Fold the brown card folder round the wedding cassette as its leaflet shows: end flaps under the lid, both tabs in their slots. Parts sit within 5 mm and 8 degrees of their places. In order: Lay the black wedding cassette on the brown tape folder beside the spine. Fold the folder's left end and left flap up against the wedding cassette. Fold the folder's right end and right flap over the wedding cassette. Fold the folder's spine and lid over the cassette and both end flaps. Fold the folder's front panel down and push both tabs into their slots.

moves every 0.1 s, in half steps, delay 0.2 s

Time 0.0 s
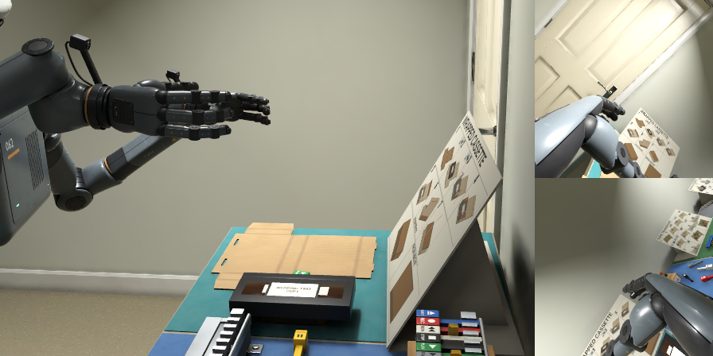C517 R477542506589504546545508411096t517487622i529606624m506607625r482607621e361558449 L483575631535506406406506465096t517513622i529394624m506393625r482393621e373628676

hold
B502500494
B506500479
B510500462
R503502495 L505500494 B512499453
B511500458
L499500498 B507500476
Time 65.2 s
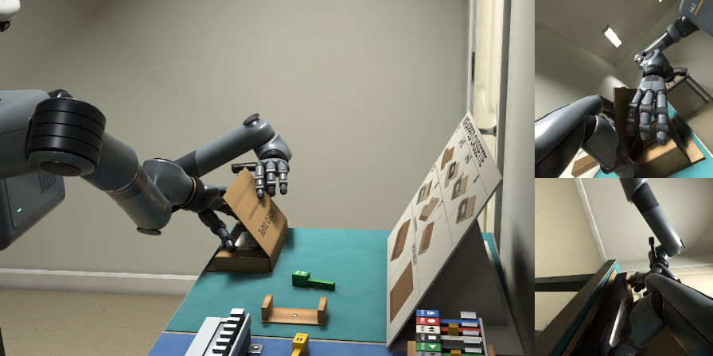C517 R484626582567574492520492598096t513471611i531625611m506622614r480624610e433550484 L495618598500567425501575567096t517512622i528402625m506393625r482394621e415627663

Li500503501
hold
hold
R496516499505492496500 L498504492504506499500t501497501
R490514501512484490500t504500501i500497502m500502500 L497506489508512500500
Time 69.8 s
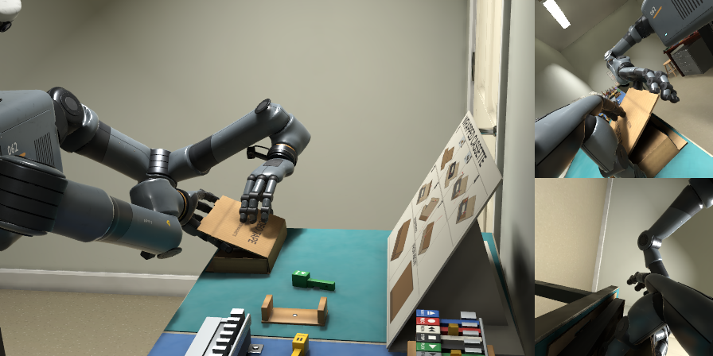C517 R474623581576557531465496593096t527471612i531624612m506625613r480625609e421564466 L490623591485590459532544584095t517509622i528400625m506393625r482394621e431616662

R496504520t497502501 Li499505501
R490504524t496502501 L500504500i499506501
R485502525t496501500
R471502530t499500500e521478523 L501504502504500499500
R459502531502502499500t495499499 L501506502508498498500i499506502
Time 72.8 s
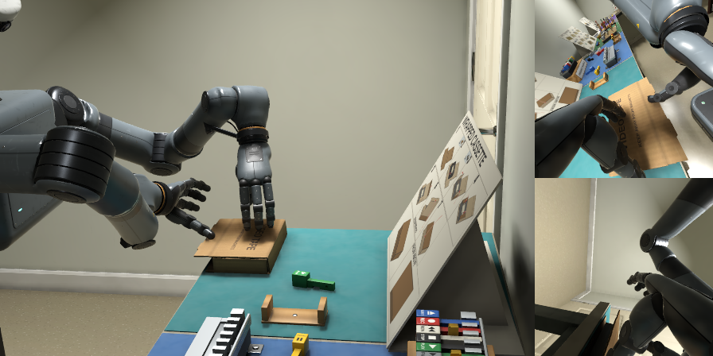C517 R465623598579555525478488597096t516468611i531624612m506625613r480625609e434560483 L487619590498599512487488598090t517506624i528401625m506398625r483400621e433607668

R496502501 L509498474498442499500m500502500
R496502499t504500500 L508500472498442499500t500501500
R496502499 L508500472499442498500
R494502500 L508502472500442500500
L510506470501444502500
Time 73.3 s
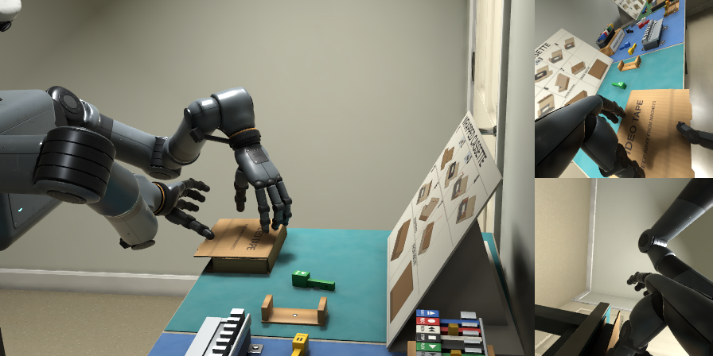C517 R465624598579555525478488597096t516469610i531624612m506625613r480625609e434560483 L489618583493599509439489578087t517505623i528402625m506401624r483401621e434609665

Rt505500500 L509512468501444504500
R496502501 L507518469504446507500
R494502502502502501500t505501500 L505526474507454515500
R494508500 L501528481506466521500
R494516500 L491526490504478522500e515488481
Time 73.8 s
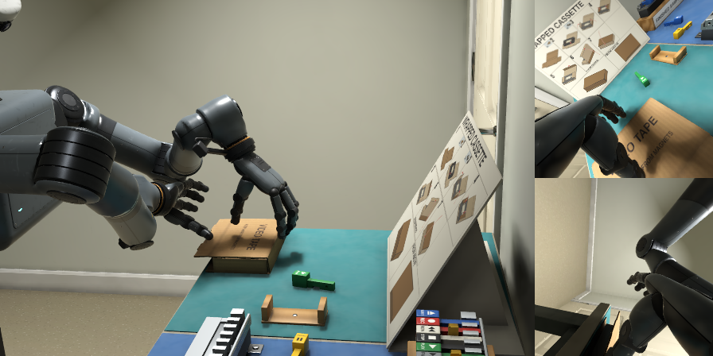C517 R464624598579555525477488597096t516469610i531624612m506625613r480625609e434560483 L491621575486599505408485537087t517505624i528402625m506401624r483401621e439610655

R496520501 L487518498503488516500e513478502
R501522502t506499500 L490508503503496510500e509480510
R506522500 L492504502e507486508
R511522497t509500501 L496502501501500504500e505486509
R519520494t510501501 Le505486509
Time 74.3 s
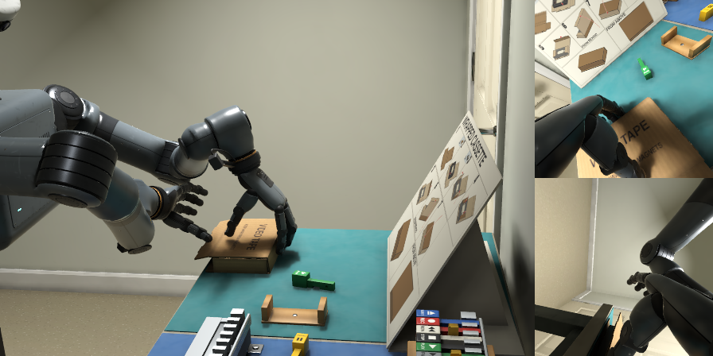C517 R464626598580555524478489597096t513469610i531624612m506625613r480625609e435561484 L489626573470595506407469518087t517505624i528401625m506401624r483401621e443608650

R524516495t511501501 L498504501501500504500e505486509
R525512494t510500501 L496504501501500504500i500503501m500503501r500502500e505486511
R528510496t509500501 L496506501500500506500i500504501m500504501e505486509
R530508495 L496506501i499505501m500505501r500503500e502490508
R527508494t505500501 L494508502502500506500i499506501m500506501r500504500
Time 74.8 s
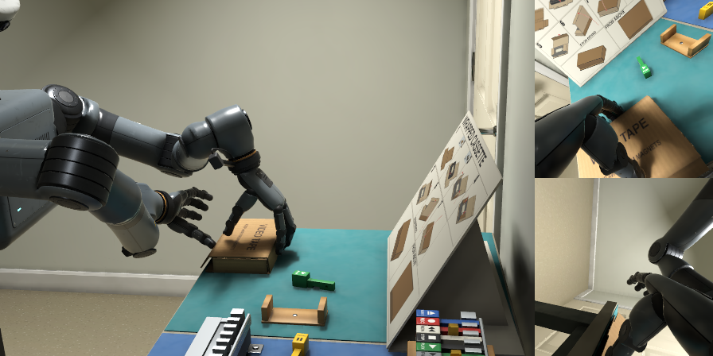C517 R466628598580556523479490597096t518469610i531624612m506625613r480625609e435563484 L488626573468595506407468518090t517505624i529399624m506398624r483399621e445603653

R531510493 Li499507501m500507501
R535508492t502501501 L492508500i499509502m500509501r501506501e500494506
R536506493t501502502 L489508499i499511502m500511501e502488512
R534506496t499503503 L485508500i499513503m500512501r501508501e502486512
R531506499 Li498516503m500514501r501509501e499492511
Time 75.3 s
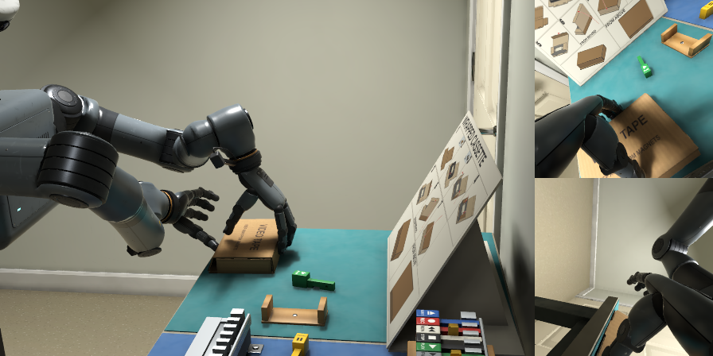C517 R469628597580556521481491598096t522467609i531624612m506625613r480625609e435562484 L488626573467594506407467517094t517505624i529395623m506395624r482398620e445601654

R529504500t497505504 Li498518504m500516501
Rt496506505 Li498521504m500518501r501511502
Rt495507505 Li498522504m500519501r501511502
Rt494508506 Li498524504m500520501r501512502
R521502500510486499500t493509506 L487508498502500506500i497525504m500521501
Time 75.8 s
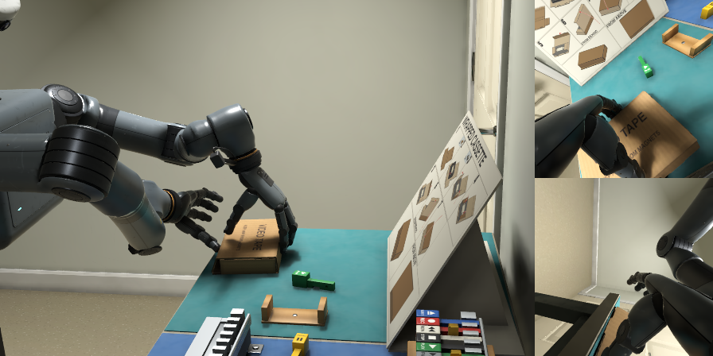C517 R471629596580557518484492598096t522465608i531624612m506625613r480625609e435560485 L489626573468594506407467517094t517505624i529393622m506395623r482398620e446598655

R512502498510484499500t492509506 L493510496502496506500i497526504m500522501r501512502
R501500498510482499500t492510506e480546460 L498510494499492504500i497526504m500521501
R493498496510480497500t492509506 L498510492499490504500i498525503m500519500
R487494498510480497500t493509506e478536463 L496508493501492502500m500516500
R483490499508482498500 L496506495500494500500m500512500r500502500
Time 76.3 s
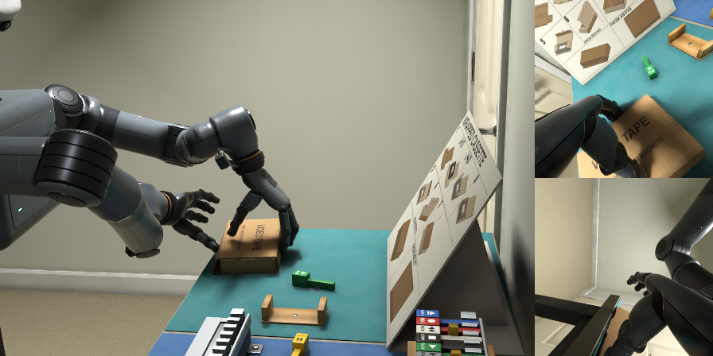C517 R469629595579557521481490598096t518468610i531624612m506625613r480625609e434561483 L491626573468595504406468512084t517505624i528403625m506404625r483406622e446599655

R481490499504484499500 L499504496500496500500i499513501m500508500r500499500
R481488499502486499500t496503501 L501502498i499507501m500503500r499494499
R485488498502488499500t498500499 L501502498i500502501m500499500r499493499
R489488499t499498498 Li500499500m500496500r499494499
R494492500t501497498 L500500500i500496500m500493500
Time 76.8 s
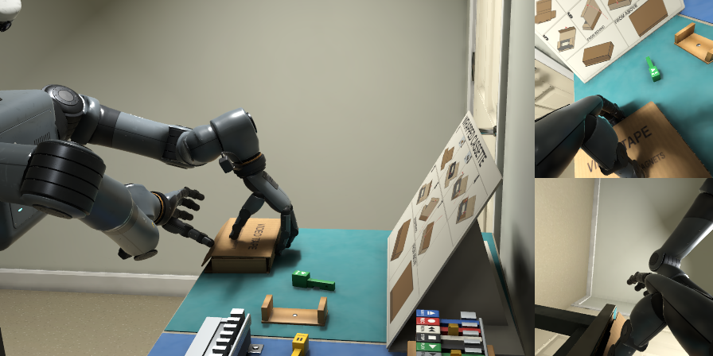C517 R463627594577556530471488595096t513475614i531624612m506625613r480625609e431563478 L491627572468595502406468508074t517505624i527416627m506414625r483406622e447599653

Rt502496498 Li501493499m500490499r500498500
Rt503495498 Li501491498m500491499
Rt504495498 Li501490498
Rt504496498
Rt504497498
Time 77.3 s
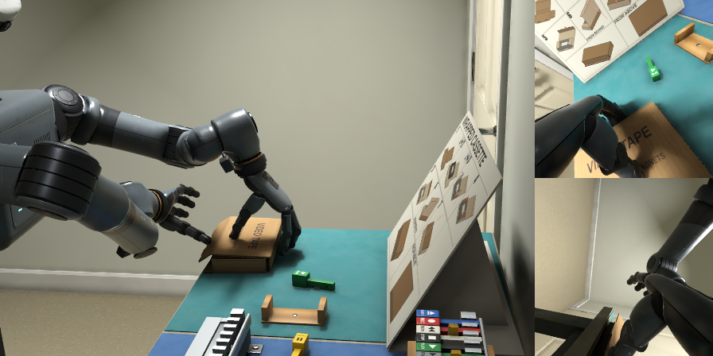C517 R461625594577556532469488594096t514472612i531624612m506625613r480625609e430563476 L491627572468595503406468508083t517506624i528408626m506403625r483401621e447599653

R500500500t503498498 Lt499499500i500498500
R496498501t502498498 L498500499
R494498500 L496498499
R496498499
Rt500501501
Rt499501501
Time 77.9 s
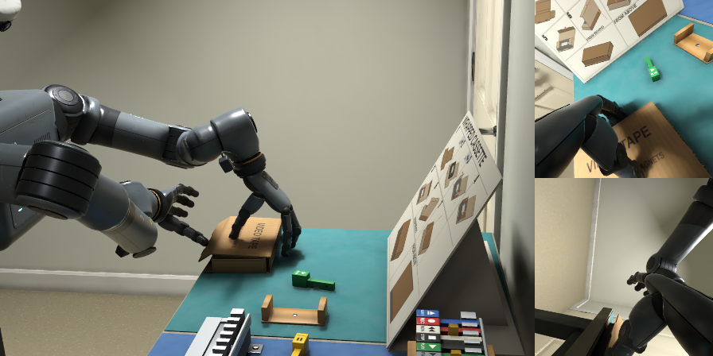C517 R461625594576556532469488594096t518468610i531624612m506625613r480625609e430563476 L491627572468595503406468508087t516505624i528401625m506402624r483401621e447599653

hold
R501502504t499501501 L500500500500502500500
R503504511500506500500 L499500502500508500500
R504510513500508500500t500501501 L499500504501508502500t500501500
R503516511t500502501 L499502504
R504518507t501502501 L498500501501502502500
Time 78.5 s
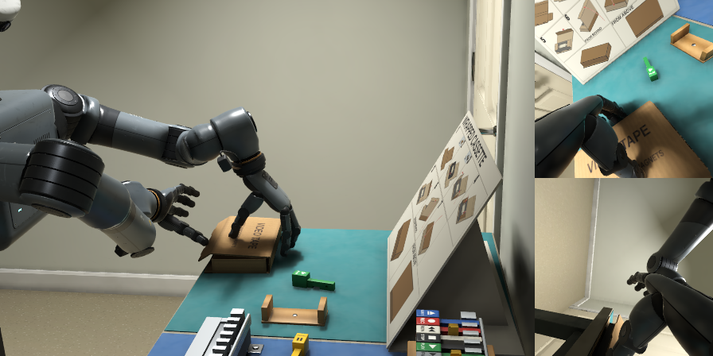C517 R461625595577556530471488595096t516468610i531624612m506625613r480625609e431562478 L491627572468595504406467511086t516505624i528401625m506402624r483401621e447599653

R509514503 L498500499
R515510502 L496500499
R518506503t501502501e502506499 L494500502499500502500
R520502502e502502499 L490500503
R522498504e502502499 L488502502
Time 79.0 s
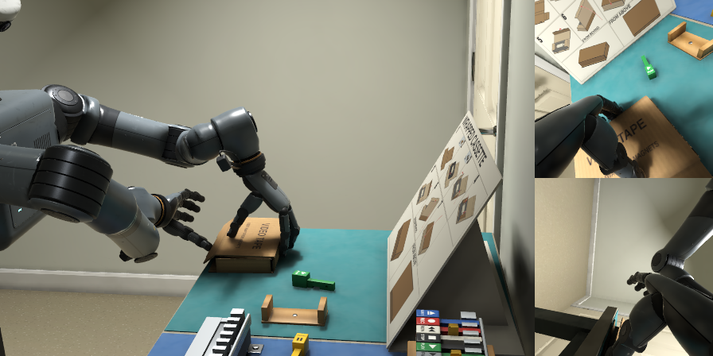C517 R463629597578556529473488595096t517469610i531624612m506625613r480625609e433565480 L490627572466594505407466512088t516506624i528401625m506400624r483401621e447599654

R522494504e500504500 L485502500i500503500m500503501
R523488501e498500499 L485502500t501497501i500503501m500503501r500501500
R525488501t495502501e498500499 L485502500t501493502i500505502m500504501
R525490501t492502501e498500494 L485504500t501491502i499507502m500505501r500503501
R527490500t491501501e499498496 L485504498t501490501i499509502m500506500
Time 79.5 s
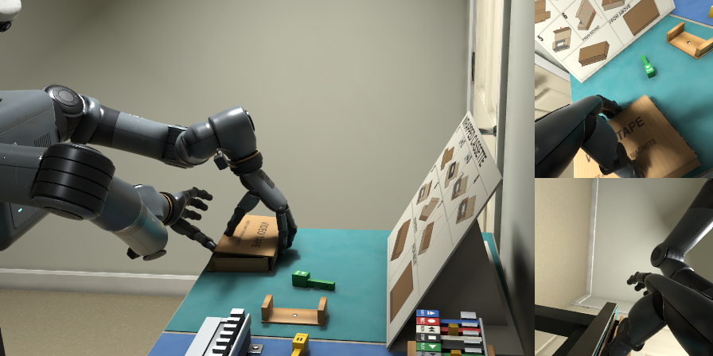C517 R467628597578556529474487596096t523469610i531624612m506625613r480625609e433565481 L489627573466594504407466512091t516505624i529398624m506398624r482398620e446599655

R525492499 Lt502484501i499512502m500508500r500504501
R523494499t486502501 Lt502482502i499513503m500509501
R520494498t484502501 L489506499t502484502i499513503r500504501
R518496499t483503501 L487508498t502487502i499513503
Rt482503501 Li499513503m500510501
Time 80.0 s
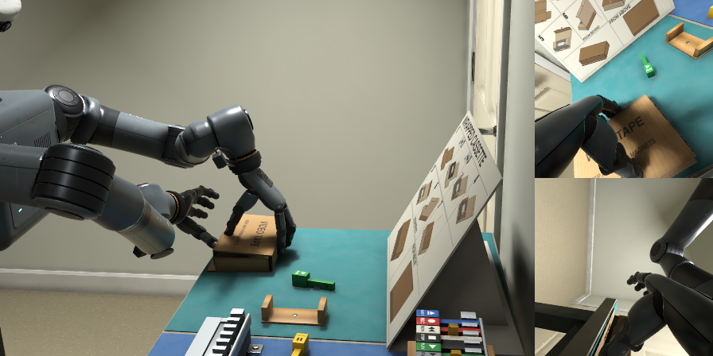C517 R470628598577557528475486596096t526468610i531624612m506625613r480625609e433565481 L488626573466594504407466512089t516501624i529396624m506395624r482395620e446599655

Rt484504501 Lt501487501i499514503
Rt482504501 Lt501486501m500511501
Rt481505501
Rt480505501 L485510500501500498500
R517494501t479505501 L484512501500500494500
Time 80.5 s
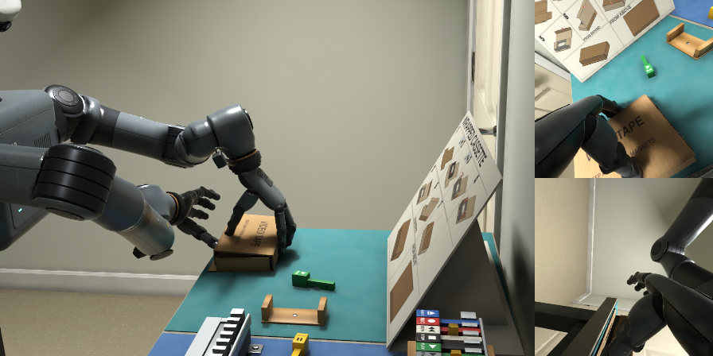C517 R470629597577557527476486596096t523468610i531624612m506625613r480625609e434565482 L488626573466594504407466512089t516501625i529395624m506394624r482395620e446599655

R517496501t480505501 L481516499499502490500t501487501
R516498499 L481520499498502488500
R516496499 L485522498499502490500
R515494500t483506501 L489522497500502492500t502487502i499513503
R512496498 L491520498t502488502m500510501
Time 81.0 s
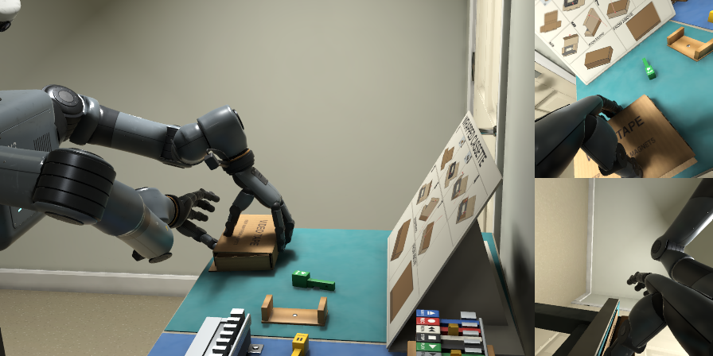C517 R470630597577557528477485596096t519468610i531624612m506625613r480625609e433567481 L487626573474596503404474512090t515502624i529396624m506395624r482395620e445600656

R508496500 L494518500
R506494500 L494516500501500496500
hold
hold
Rt491503501 L491516498499502498500
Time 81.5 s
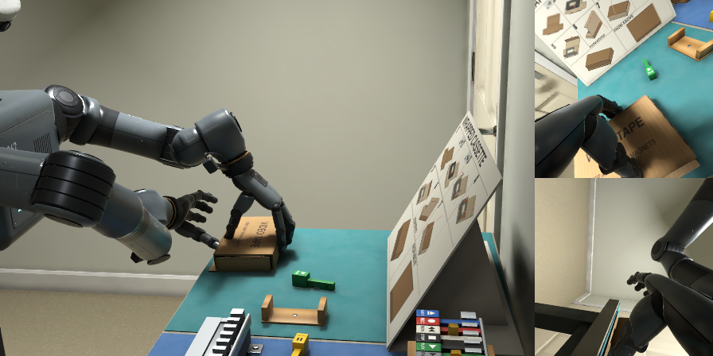C517 R469630597578556528476486596096t513470611i531624612m506625613r480625609e433567481 L488626573476597503404476512089t515503624i529398624m506397624r482396621e444600657

hold
Rt492502501
Rt493502501
R510494499
R508496498t494502500 L494516500
R504498499t495502500 L496516499501500496500
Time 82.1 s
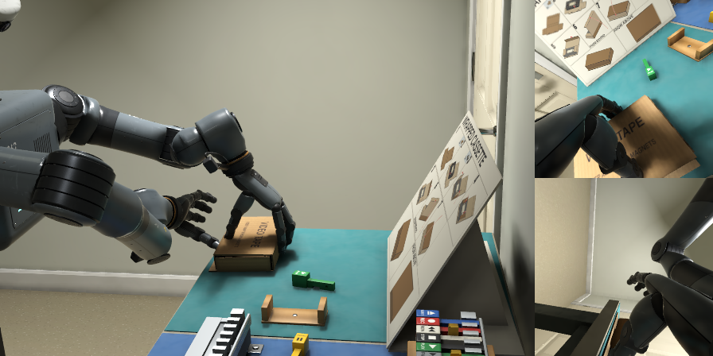C517 R469630597578556528475486596096t513469611i531624612m506625613r480625609e433567481 L488627573476597503404476512089t515503624i529398624m506397624r482396621e444600657

R499498498 L498516499500500494500t502487502i499510502
R498496499t496501500 Lt502487502
Rt498500500 L496516499500502492500
Rt500500499 Lt502487502
Rt501499499 L494516500500500492500i500507502
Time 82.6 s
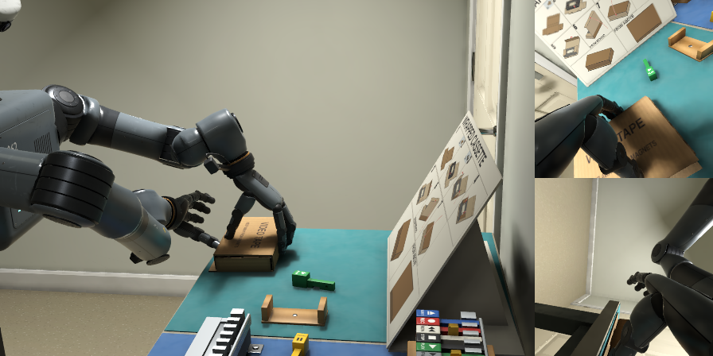C517 R468630597578556529474487596096t511471611i531624612m506625613r480625609e433567480 L489627573476597503404476512089t515505624i528400625m506399624r482398621e444600657

R502500499t501499499 Lt502488502i500506501m500504500
Rt502499499 Lt502488502
Rt502498499
R500500500t502498499 L496516501501500496500t502489502i500505501
R498500501t502498499 L498514501500500500500
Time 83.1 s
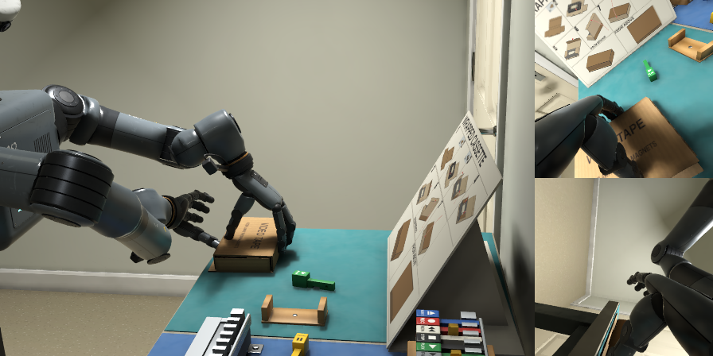C517 R468630597578555530473488595096t514471611i531624612m506625613r480625609e433567480 L489627572478598502403478512089t514506623i528401625m506400624r483399621e444600657

Rt502499500 L500512500501500502500t502490502i500504501m500503500
R496500501 L500510500501500502500t502491502
L500508500501500502500i500503501
L500504500501500502500t502494501m500502501
L500504500501500504500t502495501i500502501m500501501
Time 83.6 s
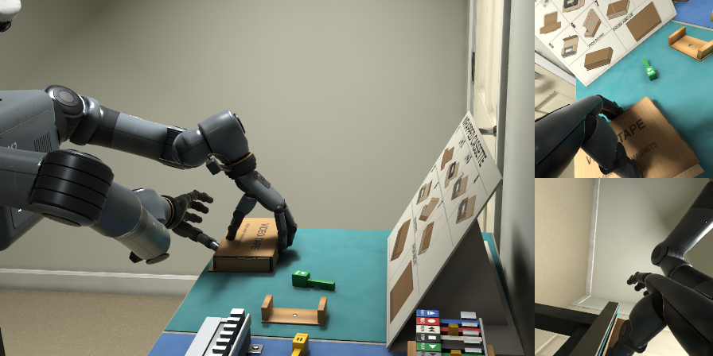C517 R467630597578556530472488595096t517469610i531624612m506625613r480625609e433567480 L489627572475597503404475512086t515504624i528402625m506401624r483399621e445600656

L500504500
Lt501495501i500503500m500502500
L498506501499500496500t501494501i500504500
L496508501500500492500t501493501m500503500r500501500
L494510500499500490500
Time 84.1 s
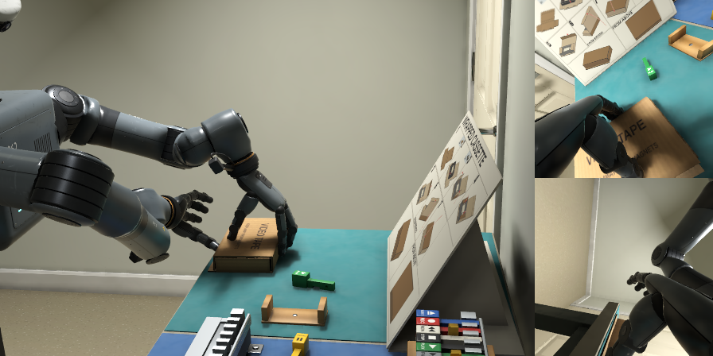C517 R467630597578556530472488595096t517469610i531624612m506625613r480625609e433567480 L490627572473596503404473512084t516502624i528402625m506401625r483400621e445600656

L494512500499500490500t501494501m500502500
Lt501496500i500502500m500501500
L496514501t501497500i500501500
Lt501498500
Lt501498501i500499500
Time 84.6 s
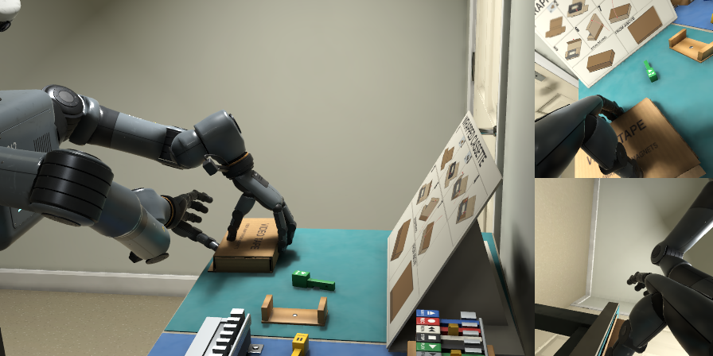C517 R467630597578556530472488595096t517469610i531624612m506625613r480625609e433567480 L489627572479598502403479512084t515503624i528403625m506401625r483400621e444600657

R496498499t500499499i500501499m500502499r500502499 L500510500500502500500i500501500
R489494497 L506506500501502502500t501498500
R484490494m500501499 L510500499501500504500t501500500i500501500
R479486494 L516494497502498506500i500499500
R476480484501502502500 L516484497501500502500t501501500i500498500m500499500r500501500
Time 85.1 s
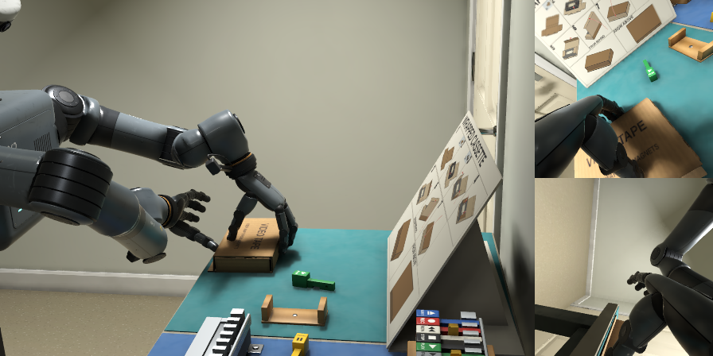C517 R466629597578556530472488595096t517468610i531625611m506627612r480626609e433566480 L490627572476597503404476513085t516505623i528404625m506402625r483400621e445600657

R476472468501504502500 L508474498499500496500
R482476474 L500478500498500494500t500501500
R493488490
Re501494502 L500500500
R502502501
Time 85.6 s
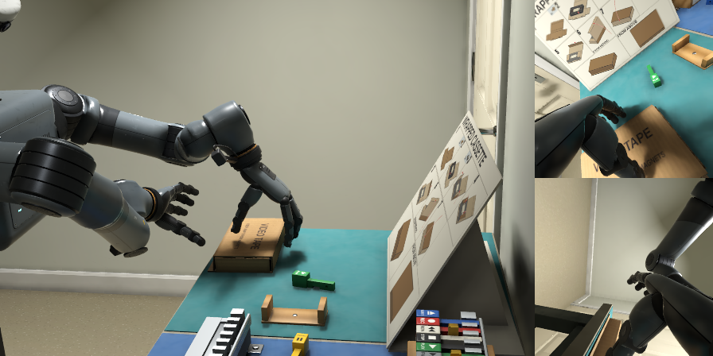C517 R460623591578556529474487596096t517468610i531625611m506626612r480626608e429561475 L492623572477597503404476513087t517505624i528402625m506401625r483401621e446598655

L500500500
hold
R498498499
R499496496 L500498500
R498490486501502502500 L502490506501502496500
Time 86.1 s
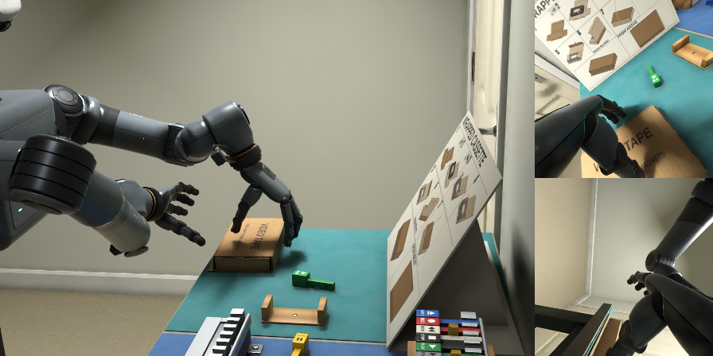C517 R460624591578556529474487596096t517468610i531625611m506626612r480626608e429560475 L492623572477597503404476513087t517505624i528402625m506401625r483401621e446598655

R501474456501506504500 L498468520497506484500
R507456427502510506500 L496448541492512473500
R508448414502512506500 L491444567488520466500
R511448413502514508500 L490448591487526462500
R521452416503516510500 L489452602486528460500
